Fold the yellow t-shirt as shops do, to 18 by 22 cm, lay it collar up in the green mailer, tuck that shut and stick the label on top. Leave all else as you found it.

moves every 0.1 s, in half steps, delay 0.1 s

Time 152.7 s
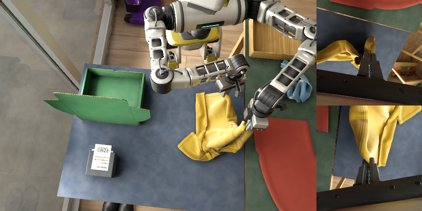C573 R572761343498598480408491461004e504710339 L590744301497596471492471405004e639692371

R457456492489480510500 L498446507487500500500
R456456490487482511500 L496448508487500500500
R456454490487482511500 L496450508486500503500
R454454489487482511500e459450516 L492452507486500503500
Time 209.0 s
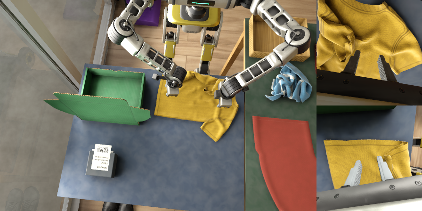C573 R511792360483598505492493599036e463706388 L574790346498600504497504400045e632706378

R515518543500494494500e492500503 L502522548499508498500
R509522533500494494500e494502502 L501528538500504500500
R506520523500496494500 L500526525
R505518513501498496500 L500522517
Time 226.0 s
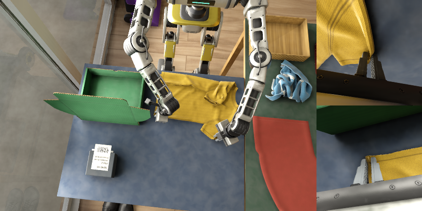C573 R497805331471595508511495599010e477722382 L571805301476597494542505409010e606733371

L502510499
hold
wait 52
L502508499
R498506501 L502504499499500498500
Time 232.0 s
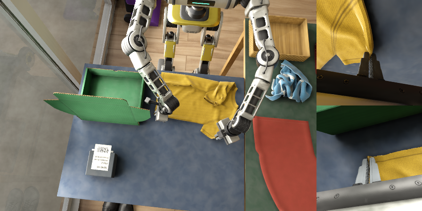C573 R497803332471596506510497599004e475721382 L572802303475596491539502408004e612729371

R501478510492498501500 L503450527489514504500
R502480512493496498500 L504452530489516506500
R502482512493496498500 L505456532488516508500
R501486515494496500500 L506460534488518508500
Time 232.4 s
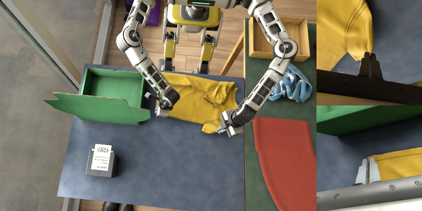C573 R497799334472596499508503600004e471715383 L573791308471595485530494405003e626720374

R503486514494496500500 L506464536489520506500
R502488516493496498500 L505468539491522505500
R503488520492496496500 L504472543489524506500
R503488522490496497500 L506476547489526506500
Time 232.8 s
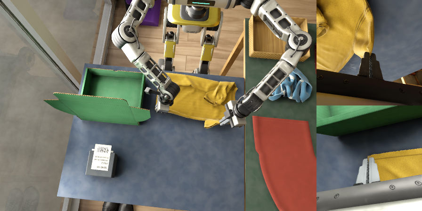C573 R498796338473596493505508600002e467711385 L574784316464592482516487402003e637715379

R503490522491496499500 L509478550491528505500
R504494524491496499500 L510484552491528505500
R504496524490496497500e475494513 L508494552491526503500
R504498524490496497500e474504511 L508500552489526500500e533496529
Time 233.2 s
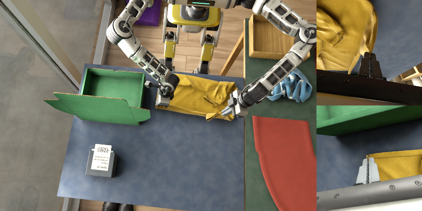C573 R499794343474596486502515599002e462707388 L576780327457589483497480402003e648715386

R503502522490496497500e476506510 L508506552490524497500
R503504522491496499500e476506510 L510510552490522495500
R504506524491496499500e476510510 L509514550490522495500
R504506524490498497500e478510510 L507514550490522495500
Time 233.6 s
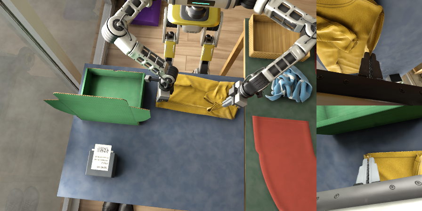C573 R500794347477595478499522597002e457708390 L578781338456588483480472406003e654714392

R503508522489498498500e478512510 L506520549489520493500
R505510521489496498500e481524507 L507524544488518491500
R505514521490494497500e472548510 L507530544490516491500
R503514520489494498500e464572517 L506534542490514491500
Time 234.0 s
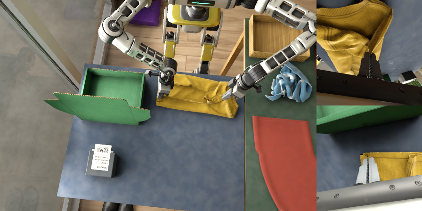C573 R501796352479593470497530595002e453712392 L579785348459589482465466413003e659715396

R502516518487496498500e465580521 L506538540488512491500e508510510
R502516516487496498500e472576523 L504538537488510491500e510514509
R503514514489496500500e479560520 L505532532489508493500e507512508
R500514513489496500500e489548517 L503532527492506494500
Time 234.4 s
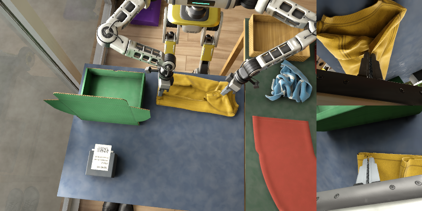C573 R501799356481590462494538592002e446727396 L580793356463590478455462419003e661717398

R501510508492498501500e490538514 L502526518494504496500
R502508506494498500500e493528511 L501518515496502495500
R501506504e496514506
Re498500501 L501504502
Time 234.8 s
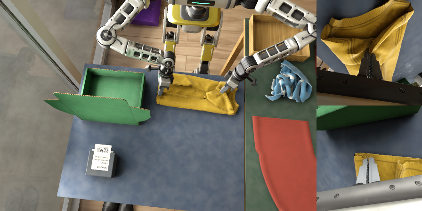C573 R501801358482588456493543590002e443735399 L581798360465590475452460422003e661719399

hold
L500500500
hold
hold
R501498504500500500516 L500498500498500501517
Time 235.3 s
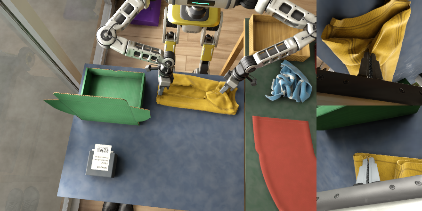C573 R501801358482588456493543590002e443735399 L581798360465590475452460422003e661719399

R501494510500500500520 L501494502499502503521
R504476518502496499500e493506509 L509478507502504499500
R506460523506492500503e488508513 L514462510502504495503
R509458531511486500500 L510458509504508492500
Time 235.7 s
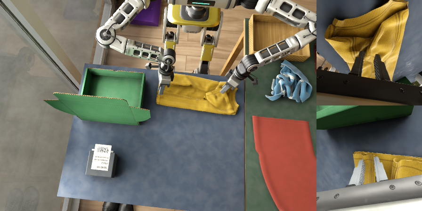C573 R502798360483589457491542590025e443736400 L582795361465591476451460422027e662718400

R509464533511480502500 L500462506507512491500
R509472533511474502500 L489468500507516489500
R507478533511472502504 L480472497507518489504
R507482532511472502500 L473476497507516489500
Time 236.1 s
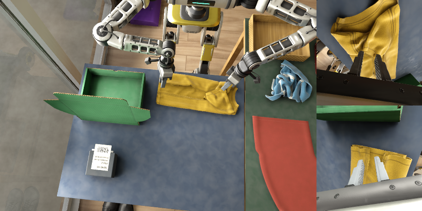C573 R504791367488592462476534591029e440733402 L581787362469594483441467426031e662714400

R509484531511470502500 L469480496507516489500
R509486531513470502500 L465484495507516489500
R509490531513472502505 L461486497507516489503
R508492529511472502500 L458490496505516490500
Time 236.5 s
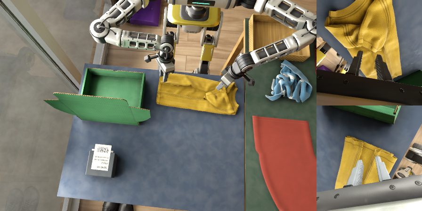C573 R506787374494595468456526586034e438731404 L574783361476597491430476432034e654710392

R510496528511472502500e496488501 L458494496505518490500
R510498528510470503500e496488501 L456498496505520490500e440484462
R510500528507470502500e499494503 L454500497505522490500
R510500528505470502500e496494501 L451500498506524492500
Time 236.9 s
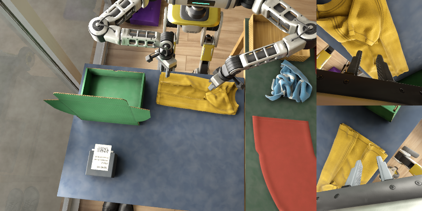C573 R508786380499597474438519576034e437728404 L565782360482598498420484442034e642706383

R510502528505470502503 L444502498506524492503
R509502526505468502500 L440502498506524492500
R509502525505468502500 L438500498506524492500
R509502525505470502500 L436502499506524492500
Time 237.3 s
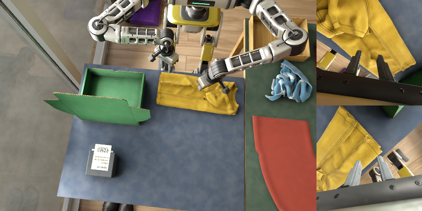C573 R510787386502598478422516561037e437728404 L553782360489599505410492457037e628706376

R510502524505470502500 L434504500504524492503
R510502522505470502500 L432504500504524492500
R509502520505470502503 L434504500503524490500
R509502518503470501500 L434506500504524492500e415508494
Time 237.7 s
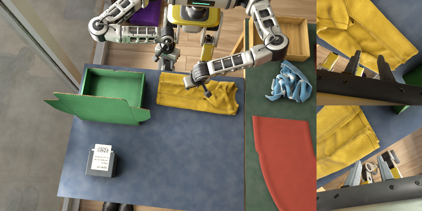C573 R512787391505598483410512542037e437728404 L539782360497600509404499473040e611708372

R508504516501470502500 L432510500504524492500
R508506516501470502500 L432516500502524493500
R509508514503472501500 L433520502501524496500
R508508512503474501500 L437520501501522496500
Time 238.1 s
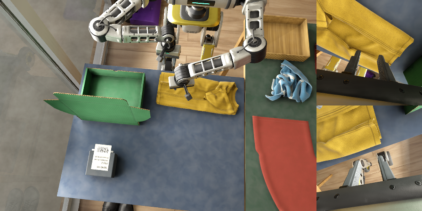C573 R513788394507599485403510521040e438728403 L525785360504599512401506491040e592712371

R506508511501478502500 L445520500501518496500
R505506507501484502500 L458518500501514497500
R503504503501488502500 L471512502499510498500
L485506501
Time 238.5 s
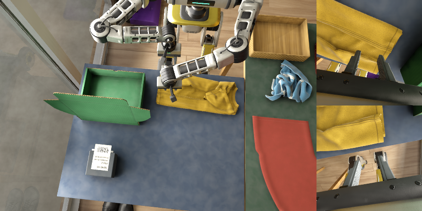C573 R515789396508599487401509507040e439728403 L514789360509599512400508504040e577717374

L496502499500502500500
hold
hold
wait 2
B505500496
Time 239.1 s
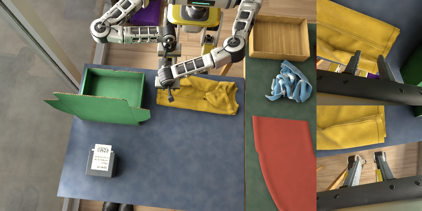C573 R515790396508599487400508505040e439728402 L513789361509599512401508506040e575718375

B517500484
B531499470
R499502498 L497504497 B538499463
L497502499 B533499468
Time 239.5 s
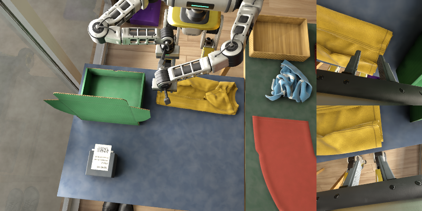C573 R511789392507599487401508510040e436728401 L508789356509599511401508510040e570718368

B518500482
hold
hold
hold
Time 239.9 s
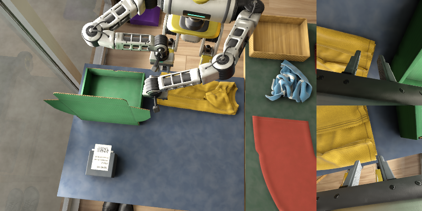C573 R506790385506599487402508516040e431728399 L500790349510599511402509516040e563718357

hold
hold
L502500499
hold
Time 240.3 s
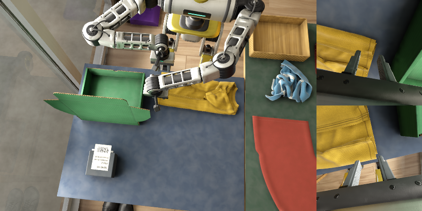C573 R506790385506599486402508516040e431728399 L500789350510599511402508516040e563718358

hold
hold
R498504501 L498504501
R497510499 L498510501
R495516498501500497500 L496516501501500497500
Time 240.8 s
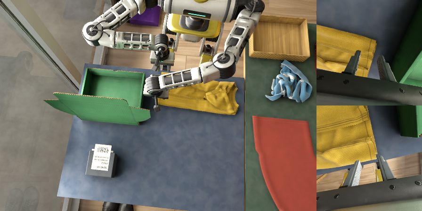C573 R506790385506599486402508516040e431729399 L500790350510599511402508516040e564718358

R492520496 L494520500
R490524497501498497500 L492526501501498497500
R492528496501498496500 L494530500
R492528496 L494528500499498496500
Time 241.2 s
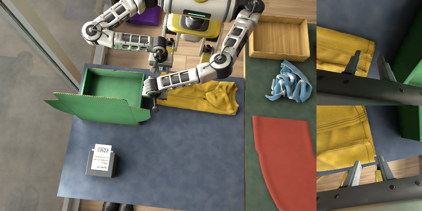C573 R505794385508599487402510515040e429731401 L499794350512599512402510515040e561721359

R493524498501498497500 L494524500
R494516500 L494518502501500497500
R495512498499500498500 L497512499
hold
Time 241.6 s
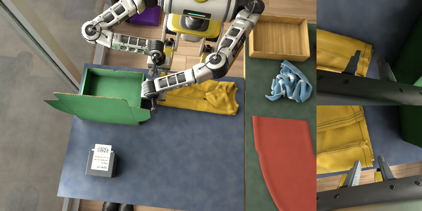C573 R503799384510599488402512514040e428733404 L498799350514598512402512515040e558725361

L500502500
hold
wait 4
L501500502
hold
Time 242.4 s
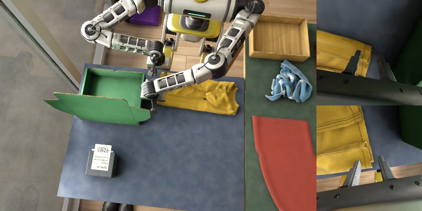C573 R503800384511599488402512514040e427734405 L498800350514598512402512515040e557726361

hold
hold
R500504500 L500502500
R502510499 L501510502
R502516499 L501516502
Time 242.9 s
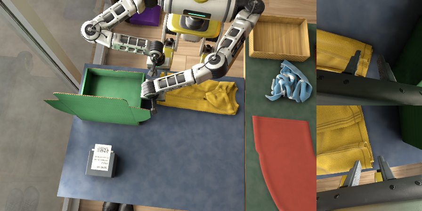C573 R503800384511599488402512514040e427734405 L498800350514598512402512515040e557726361

R501518497 L503520501
R501518497 L503518501
R503516497 L503516503
R501514497 L503514501
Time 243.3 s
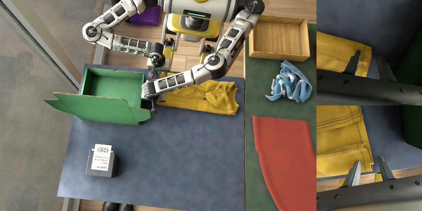C573 R503804383511599488402512514040e428736405 L498804350514598512402512515040e557728361

R502512499 L503512501
R500512500 L503512501
R500510500 L501510502
R500508500
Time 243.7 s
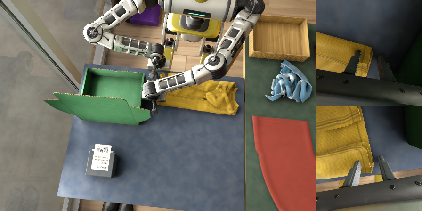C573 R503805383510599487402512514040e429737404 L499805351513598512402511515040e558728361

R500506500 L500508500
L502506499
hold
R500504500501500497496 L500506500499498498496
hold
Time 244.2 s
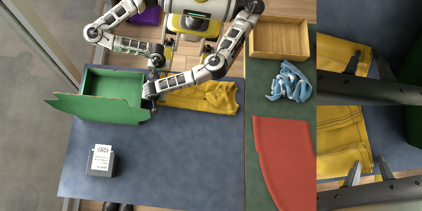C573 R503805383510599488402511514040e429737404 L499805351513598512402511515040e558729361

L502506499501500497500
hold
R502506499499500498495 L502506499499500498496
hold
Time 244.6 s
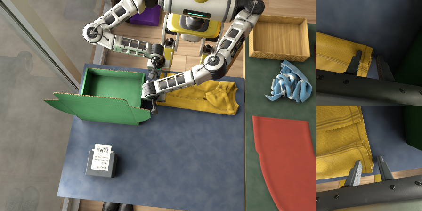C573 R503805383510599488402511514037e428737404 L498805351513598512402512514036e557729361

L504508501
hold
R502504499499500498496 L504506501502500499496
R502506499
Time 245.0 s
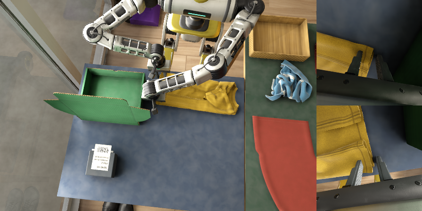C573 R503805383510599488402512514032e428737404 L498805351513599511402511514032e558728361

R506504500499500498495 L504506499501500497495
hold
R504504499501500497497 L502508499
hold
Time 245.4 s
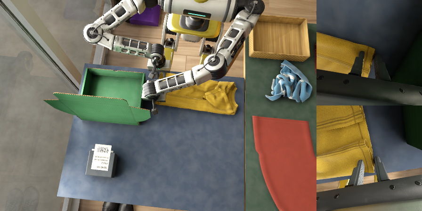C573 R503805383509599488402511515025e429737404 L498805351513598512402512514024e558729361

R502504499499500498497 L502508499499500498495
hold
R500506500
L502506499
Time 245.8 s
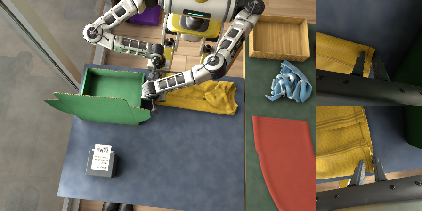C573 R503805383510599488402512514020e429737404 L498805351514598512402512514020e557729361

R500506500500500500495 L502506499502500499495
L502508499
hold
L502508499500500500500
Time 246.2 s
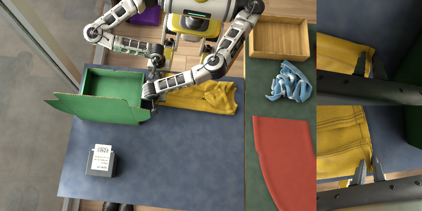C573 R503805383510599487402512515016e429737404 L499805351514598512402512514016e557729361

R502506499501500497495 L500506500500500500495
hold
R500506500500500500497 L500506500500500500496
hold
